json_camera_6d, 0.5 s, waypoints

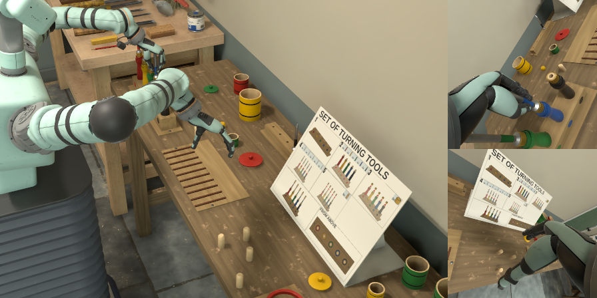R -30 0 1516, 0 81 58, 97 15 -21, 81, tips 13 -10 103, 18 89 104, 3 90 105. L -234 -275 2016, 2 81 58, -100 5 -2, 0, tips 11 -32 104, 21 -45 106, 5 -42 103. Base. Camera 1146, 0 -81 -58
{"right": {"position": [-0.030, 0.000, 1.516], "rotation": [0.260, -0.564, 0.784, 0.965, 0.153, -0.211], "gripper": 0.081, "thumb": [0.013, -0.010, 0.103], "index": [0.018, 0.089, 0.104], "middle": [0.003, 0.090, 0.105]}, "left": {"position": [-0.234, -0.275, 2.016], "rotation": [0.046, 0.584, -0.811, -0.999, 0.047, -0.023], "gripper": 0.000, "thumb": [0.011, -0.032, 0.104], "index": [0.021, -0.045, 0.106], "middle": [0.005, -0.042, 0.103]}, "base": [0.000, 0.000, 0.000]}

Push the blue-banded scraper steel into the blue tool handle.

{"right": {"position": [-0.029, -0.001, 1.516], "rotation": [0.260, -0.563, 0.784, 0.965, 0.154, -0.210], "gripper": 0.081, "thumb": [0.013, -0.010, 0.103], "index": [0.018, 0.089, 0.104], "middle": [0.003, 0.090, 0.105]}, "left": {"position": [-0.234, -0.264, 2.024], "rotation": [0.046, 0.580, -0.813, -0.999, 0.043, -0.027], "gripper": 0.000, "thumb": [0.014, -0.043, 0.100], "index": [0.018, -0.037, 0.103], "middle": [0.005, -0.041, 0.103]}, "base": [0.000, 0.000, 0.000]}
